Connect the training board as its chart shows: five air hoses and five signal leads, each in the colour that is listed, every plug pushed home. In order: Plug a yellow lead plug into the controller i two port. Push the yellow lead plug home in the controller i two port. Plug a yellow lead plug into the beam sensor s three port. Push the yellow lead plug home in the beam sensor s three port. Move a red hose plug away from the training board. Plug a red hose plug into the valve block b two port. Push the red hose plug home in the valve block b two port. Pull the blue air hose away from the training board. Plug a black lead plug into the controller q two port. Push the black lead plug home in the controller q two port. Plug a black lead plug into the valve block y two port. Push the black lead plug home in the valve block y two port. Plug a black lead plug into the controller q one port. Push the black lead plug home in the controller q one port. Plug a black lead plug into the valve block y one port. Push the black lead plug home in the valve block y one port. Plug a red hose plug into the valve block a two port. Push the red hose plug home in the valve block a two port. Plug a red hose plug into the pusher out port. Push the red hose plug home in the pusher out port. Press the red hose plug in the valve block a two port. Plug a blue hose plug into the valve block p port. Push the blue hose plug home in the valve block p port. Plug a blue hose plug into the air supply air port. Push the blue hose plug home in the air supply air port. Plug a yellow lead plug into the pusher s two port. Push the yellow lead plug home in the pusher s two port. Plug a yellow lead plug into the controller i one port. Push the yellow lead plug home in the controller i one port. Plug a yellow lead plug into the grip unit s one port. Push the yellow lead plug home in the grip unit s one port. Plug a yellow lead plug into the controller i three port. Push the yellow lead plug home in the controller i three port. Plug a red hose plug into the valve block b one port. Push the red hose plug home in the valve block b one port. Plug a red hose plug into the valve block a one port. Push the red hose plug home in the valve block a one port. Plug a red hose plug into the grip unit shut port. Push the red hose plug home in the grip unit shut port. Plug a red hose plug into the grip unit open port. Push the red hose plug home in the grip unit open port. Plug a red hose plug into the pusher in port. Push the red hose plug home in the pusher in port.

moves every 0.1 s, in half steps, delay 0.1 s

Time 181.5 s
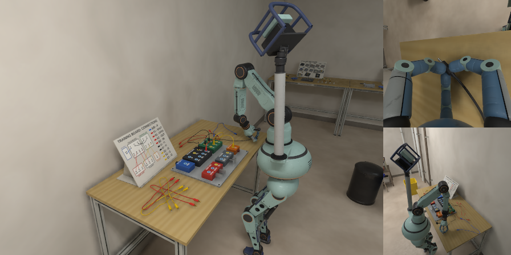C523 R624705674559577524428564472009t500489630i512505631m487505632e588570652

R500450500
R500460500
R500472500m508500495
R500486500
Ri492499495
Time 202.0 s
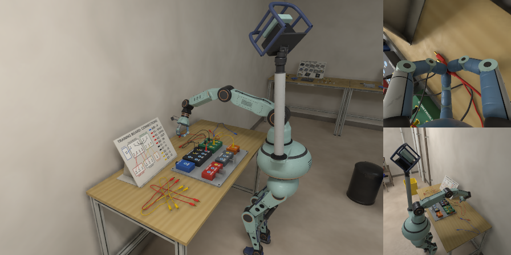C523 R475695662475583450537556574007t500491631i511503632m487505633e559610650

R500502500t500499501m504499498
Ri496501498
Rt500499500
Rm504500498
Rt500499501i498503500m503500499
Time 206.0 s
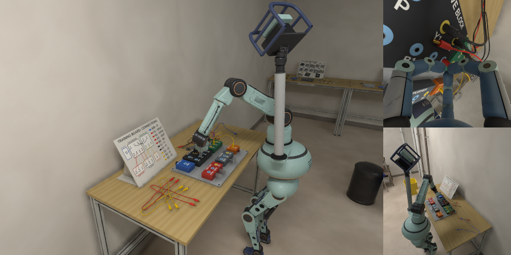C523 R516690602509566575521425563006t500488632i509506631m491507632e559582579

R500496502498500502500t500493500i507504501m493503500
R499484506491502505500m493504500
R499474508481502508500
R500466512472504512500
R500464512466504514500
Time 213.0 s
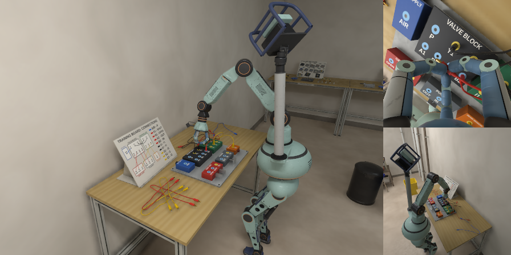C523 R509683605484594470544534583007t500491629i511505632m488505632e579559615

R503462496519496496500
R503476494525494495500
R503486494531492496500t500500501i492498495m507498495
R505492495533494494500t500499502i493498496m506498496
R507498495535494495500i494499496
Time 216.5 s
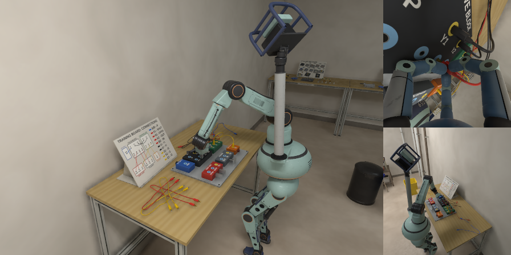C523 R517694603510563577513423562007t500491630i512505633m488505633e557585579

hold
hold
R500502498486500502500t500504497i490495492m510495493
R501500496471500504500t500509493i483491485m517491486
R501498496467500504500t500512491i478488479m522488480
R498500498469500504500t500509494i477489479
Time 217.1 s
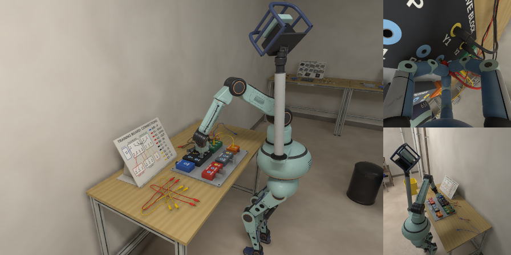C523 R517694602509573567515432572004t500495627i512505632m488505633e559581582

R498506498480500501500t500506497i476488478m523489479
R499510496492500501500t500504499i476488477m523488478
R499514496t500503500i476488476m524488477
R501512496t500502502
R498508498
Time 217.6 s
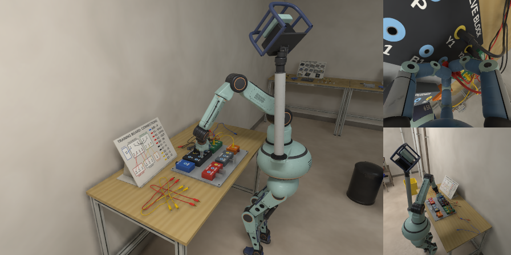C523 R517696602508581559516441579002t500499624i512505633m488505633e561577586

Rt500501503i475489475m524489476
hold
hold
Rt500500502i485493489m514493489
Rt500499500i500499500m501500500
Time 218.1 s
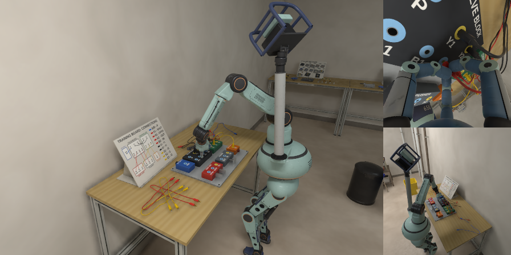C523 R517696602508581559516441579002t500499624i512505633m488506633e561577586

R500504498t500498500i502501500m498501500
Rt500495501i504502500m496502500
R500502500t500490503i506504499m493504499
Rt500488505i504504499m496503499
Rt500490506
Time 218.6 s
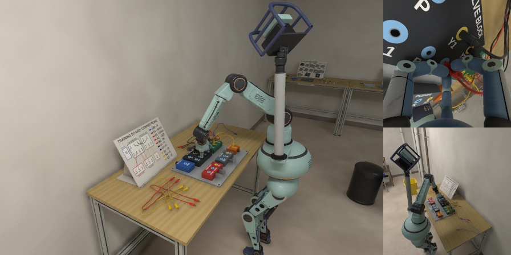C523 R517696602508581558515441579014t500491626i516508633m483508633e561577586

Rt500493505i500501500m500501500
Rt500493505m501500500
Rt500492505
R500502500498500500500t500491505
R500502500492500501500t500490505
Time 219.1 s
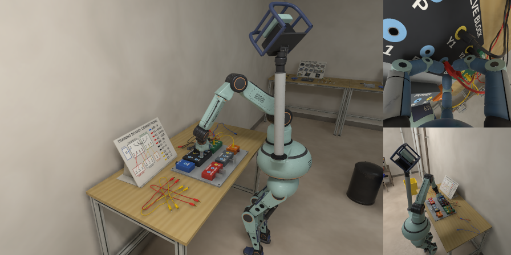C523 R517696602507582557516442580020t500485631i517509633m483509632e562576586

R500502502482500502500
R502500502469500502500t500492504
R501500504461500505500t500494503
R501498506459502507500t500499500
R501496506457502506500t500504498
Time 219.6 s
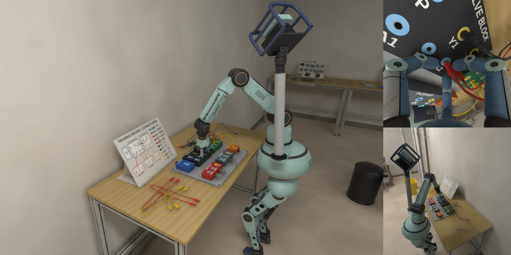C523 R517696602504595532517467593026t500475635i517509633m483509632e567569596

R501496506457500504500t500505497
R501496506461500505500t500504498
R501496506467500504500
R499498504477500503500
R500500502
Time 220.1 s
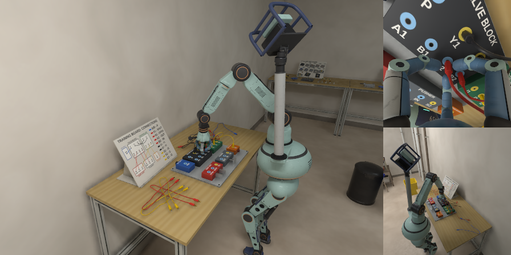C523 R517695602501600501518499598022t500481633i517509633m484509632e571565606

hold
hold
Rt500505500i495498500m504498500
hold
Ri495497500m504498500
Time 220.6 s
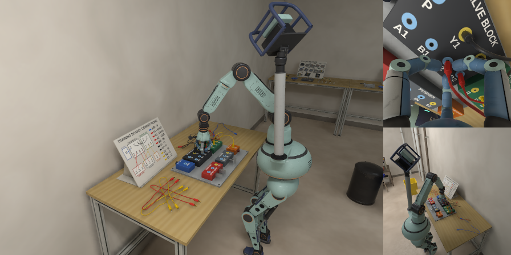C523 R517695602500600500518499598018t500483633i515509633m485508632e571565606

Rt500504500i495497500m504498500
Rt500504500m504498500
Rt500502500i499499499m502499500
Rt500502497i495497495m505497496
Rt500506495i489494491m510494492
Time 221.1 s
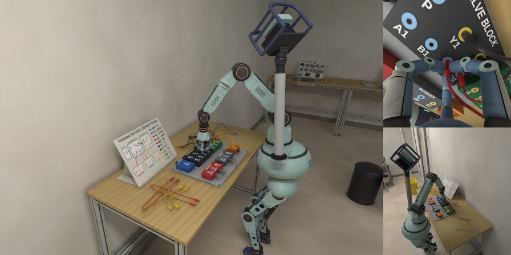C523 R517695602500600500518499598008t500488632i511506633m489506633e571565606

R500502500i490494492
R500502500
R500508500
R500514500m509496494
R500520500t500506496i489494493m510495493
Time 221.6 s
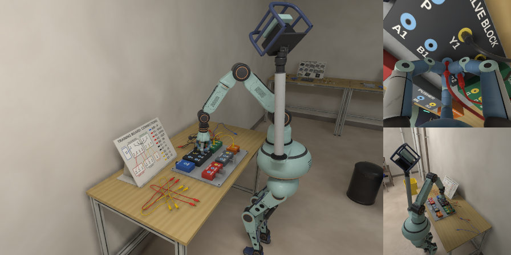C523 R517696603500600501518499598006t500489631i510505631m490505631e570565606

R500524500t500508494i486493490m513494490
R502524500t500511492i483491486m516492487
Rt500512492i482490485m518491486
R502510498i481489484m518490485
R502504498t500513491i480489483m519490484
R502498498
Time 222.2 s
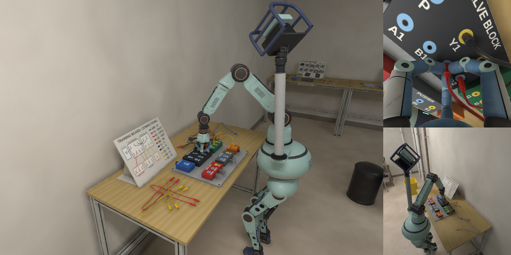C523 R517698603500600501518499598006t500489630i510505631m490505630e569566606

R502494500
R502494500t500512491i481489483m518490484
Rt500511492i482490484m517491486
hold
Rt500510493i484491486m515492488
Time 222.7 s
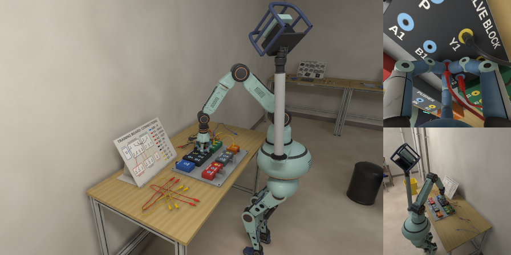C523 R517698603501600501518499598006t500489631i510505632m490505631e570566606

hold
Rt500509493i485492487m514492488
Rt500506496i490495492m509495493
R500498498t500501499i498499499m502499499
R500500498t500498500i501501500m499501500
Rt500496500i503502500m497502500
R500496500t500494500i506503500m495503500
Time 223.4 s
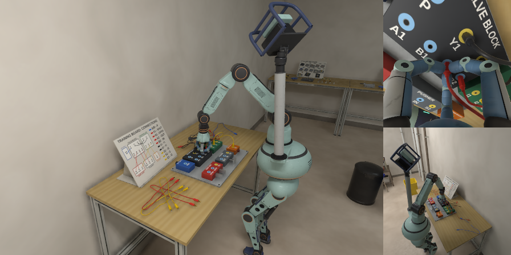C523 R517697602500600500518499598010t500487631i511506632m489506632e570566606

R500486500t500494501i506504500m494503500
R500472500i504503500m496502501
R502454500
R502436502498496500500
R501418506498484500500t500500501
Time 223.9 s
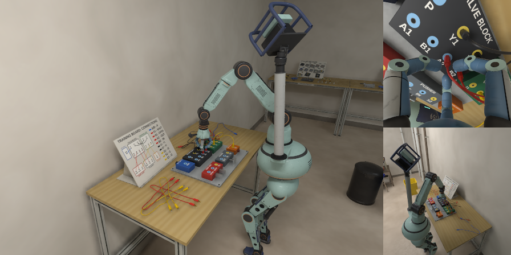C523 R517690602500600500518500598022t500481632i517510632m483509632e573563606

R504404519500470500500
R511402536500456500500
R517412553500446500500i500500501
R521438569500442498500
R522466580500442498500
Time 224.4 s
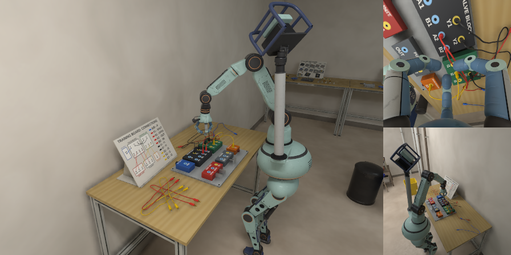C523 R521664614500600500475500597022t500481633i517510633m483509632e591551610

R523486584500444500500
R525496582500444500500
R524502578500440498500
R518504563502444500500
R513512542502458500500
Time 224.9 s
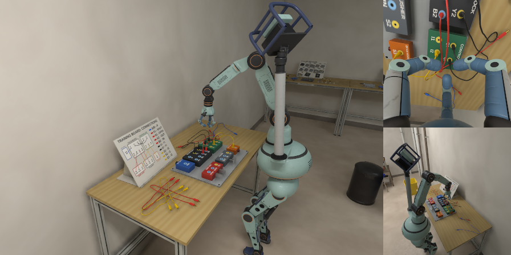C523 R526663634500600499433501574022t500481633i517510633m483509632e595550615

R509530525502468500500
R504558513500472500500
R501566508500478500500
R499540504
hold
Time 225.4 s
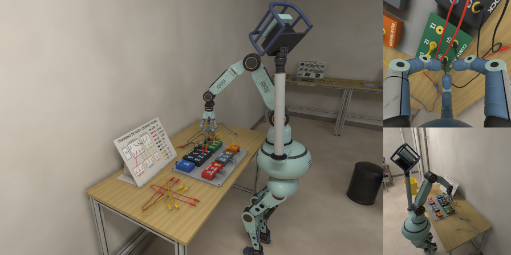C523 R528675639500600499415500553022t500481633i517510633m483509632e589553620

hold
hold
R492508483502486498500
R486520470502474498500
R489528476502480500500
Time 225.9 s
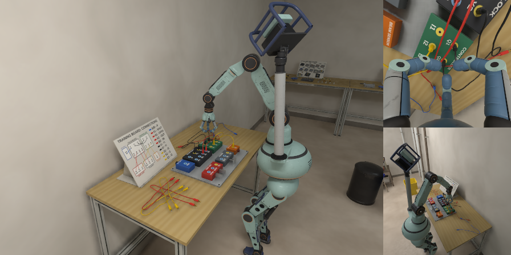C523 R526677636501600500411500545022t500481633i517510633m483509632e587554619

R497534492
R502538500
R500538502
R500536500
R500530500
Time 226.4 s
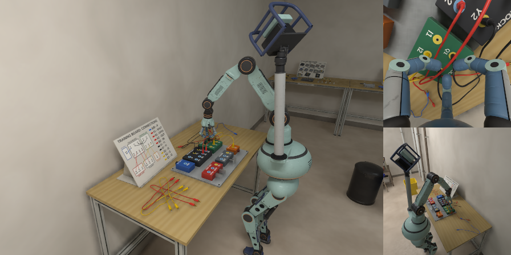C523 R526685635500600501409500542022t500481633i517510633m483509632e582558619

R502522500
R500510500
R500504500
hold
hold
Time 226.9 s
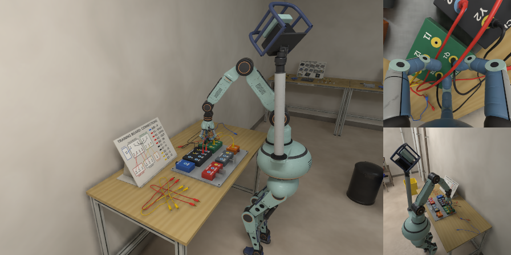C523 R526689635500600501409500542022t500481633i517510633m483509632e580560620

hold
Rt500505500i495497500m504498501
hold
Rt500505500m505498500
Rt500505500i495497500m505497500
Rt500504500i495497500m505497500
Rt500505500i495497500m505497500
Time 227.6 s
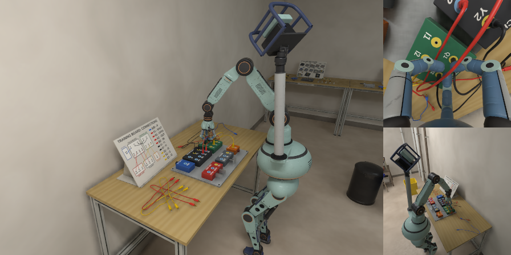C523 R526689635500600501409500542009t500488633i511507633m489506633e580560620

Rt500505499i495497499m505497499
Rt500505499i495497499m505497499
Rt500501500i498499499m502499499
Rt500502498i496497497m504498497
Rt500503498
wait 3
R500498500
R500496500
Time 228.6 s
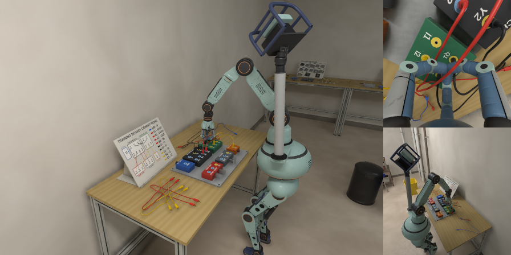C523 R526689635500600501409500542000t500493633i507504633m493504633e580560620

R500490500
R500482500
R500472500
R500466500
R500472500t500505496i492496494m508496494
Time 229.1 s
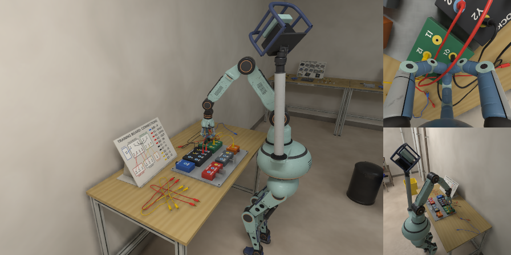C523 R526684635500600501409500542000t500493633i507504633m493504633e582558620

Rt500508495i489493491m512494491
Rt500508494i488493490m512493490
hold
hold
R510494517
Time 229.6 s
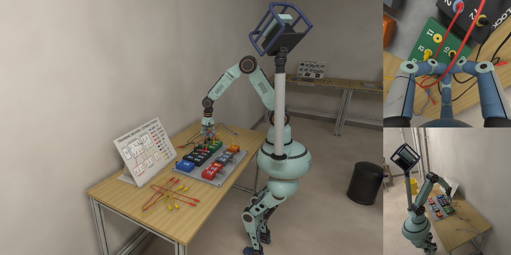C523 R526682635500600501409500542000t500493632i506503633m493503633e584556619

R521490539
R530490559
R537494570
R542498574
R542502574
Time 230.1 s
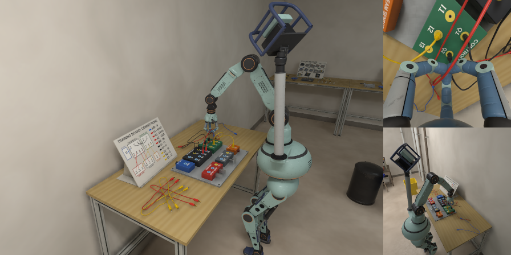C523 R534680650500600500409500542000t500493632i506503633m493503633e589555625

R540506574
R539510574
R532516575
R528524578
R524530580
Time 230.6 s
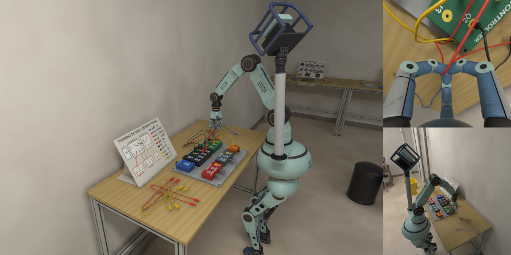C523 R544684670500600500409500542000t500494632i506503633m494503632e591557634

R519536581
R517536581
R518534577
R514522558
R511512540
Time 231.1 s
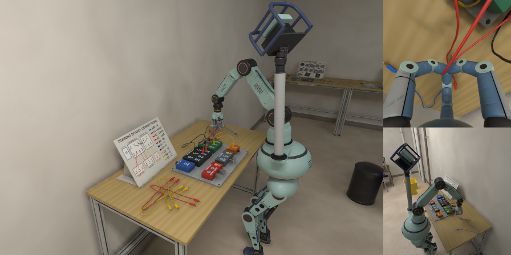C523 R548692688500600500409500542000t500494632i506503633m494503632e588564645

R513510538
R513512540
R508506529
R502502514
hold
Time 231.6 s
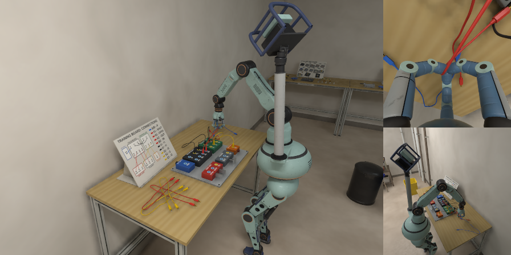C523 R551694696500600501409500542000t500494632i506503633m494503632e589568650

hold
hold
hold
hold
hold
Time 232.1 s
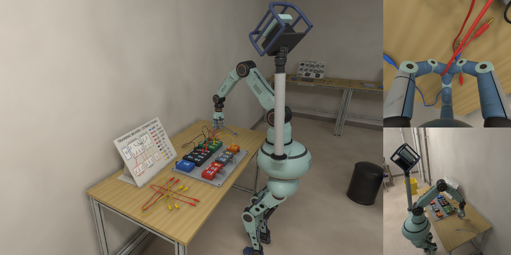C523 R551694697500600501409500542000t500494632i506503633m494503632e589568650

hold
hold
hold
hold
R501514504
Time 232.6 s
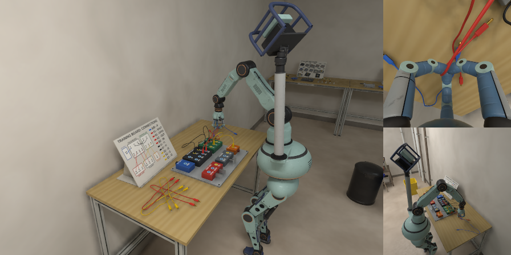C523 R551694696500600501409500542000t500494632i506503633m494503632e589568650

R501526510
R500532512
R502532512
R502532512
R503530510
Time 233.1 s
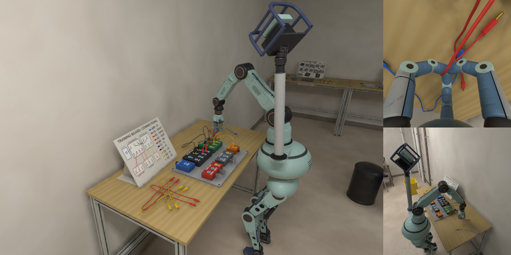C523 R551701699500600501409500542000t500494632i506503633m494503632e587572654

R501518506
hold
hold
hold
R502500500i490494492m510495492
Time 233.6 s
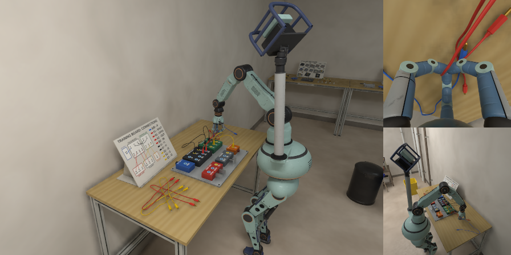C523 R551705700500600501409500542000t500494632i506503633m494503632e586575656

Rt500499498i498499495m502499496
R502502500498500500500t500487500i511506499m489507499
R500502500t500482501i517510500m483510501
R498500502t500480503i516509502m482511502
R496500503t500488501m486508502
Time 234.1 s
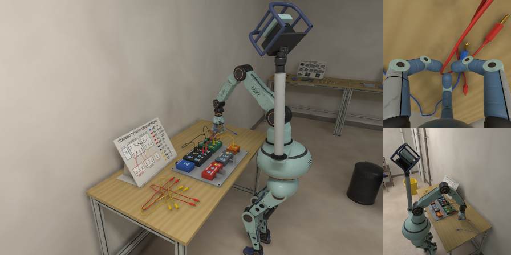C523 R551705700500600500409500542029t500476633i519511632m481511632e586575656

R494500503t500496500m495503500
R494498503
R496496501m501499500
R500492500t500501500
R500484500
